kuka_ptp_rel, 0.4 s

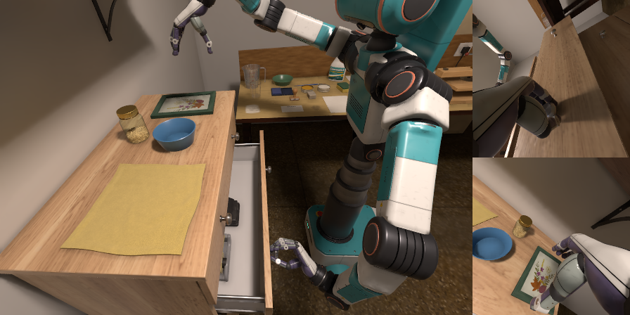R joints 116 20 -72 77 71 -97 54, 624 -34 618, 0 0 -100, 100 0 0, 93, tips 15 -10 122, 21 103 119, 4 105 123, -13 105 119, -28 101 98. L joints 39 57 -119 69 71 94 -73, 379 350 65, 100 -1 -5, -1 91 -42, 16, tips 16 -32 121, 23 -64 123, 3 -63 123, -12 -58 120, -28 -60 108. Torso joints 312. Camera 422 695 796, 10 -75 -65, -99 -6 -8

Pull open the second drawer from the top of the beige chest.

L: PTP_REL {A1 -9.97, A2 2.68, A3 1.91, A4 3.70, A5 -4.35, A6 6.13, A7 -6.56}
L: GRIP(1.2)
